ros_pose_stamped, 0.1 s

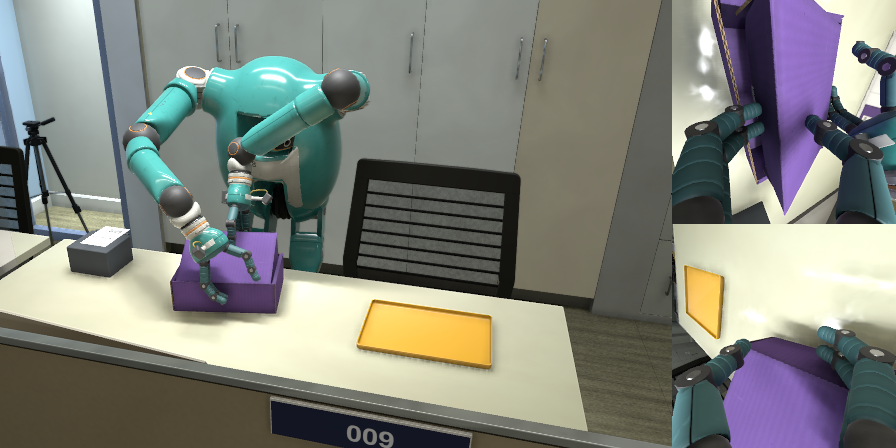R 626 60 84, 13 60 -79, 24 -79 -56, 74, tips 0 -46 146, 12 45 147, -12 45 146. L 487 13 120, 51 4 -86, 86 2 51, 45, tips 0 32 145, 12 -32 147, -12 -30 146. Base. Camera 1747 441 762, -90 -13 -41, -15 99 2
right_pose: {position: {x: 0.6255, y: 0.0595, z: 0.0836}, orientation: {x: -0.941, y: -0.096, z: -0.099, w: 0.310}}
right_gripper: {position: 0.0738}
right_thumb: {thumb_x: 0.0000, thumb_y: -0.0462, thumb_z: 0.1459}
right_index: {index_x: 0.0115, index_y: 0.0447, index_z: 0.1468}
right_middle: {middle_x: -0.0115, middle_y: 0.0446, middle_z: 0.1461}
left_pose: {position: {x: 0.4872, y: 0.0132, z: 0.1196}, orientation: {x: 0.670, y: 0.693, z: 0.200, w: 0.175}}
left_gripper: {position: 0.0454}
left_thumb: {thumb_x: 0.0000, thumb_y: 0.0318, thumb_z: 0.1448}
left_index: {index_x: 0.0115, index_y: -0.0317, index_z: 0.1465}
left_middle: {middle_x: -0.0115, middle_y: -0.0298, middle_z: 0.1463}
base: {forward: 0.0000, left: 0.0000, turn_left: 0.000}

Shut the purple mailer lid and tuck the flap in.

right_pose: {position: {x: 0.6259, y: 0.0593, z: 0.0831}, orientation: {x: -0.940, y: -0.095, z: -0.099, w: 0.311}}
right_gripper: {position: 0.0745}
right_thumb: {thumb_x: 0.0000, thumb_y: -0.0456, thumb_z: 0.1459}
right_index: {index_x: 0.0115, index_y: 0.0450, index_z: 0.1469}
right_middle: {middle_x: -0.0115, middle_y: 0.0450, middle_z: 0.1459}
left_pose: {position: {x: 0.4909, y: 0.0135, z: 0.1147}, orientation: {x: 0.674, y: 0.698, z: 0.180, w: 0.161}}
left_gripper: {position: 0.0320}
left_thumb: {thumb_x: 0.0000, thumb_y: 0.0318, thumb_z: 0.1453}
left_index: {index_x: 0.0115, index_y: -0.0290, index_z: 0.1464}
left_middle: {middle_x: -0.0115, middle_y: -0.0281, middle_z: 0.1460}
base: {forward: 0.0000, left: 0.0001, turn_left: 0.000}
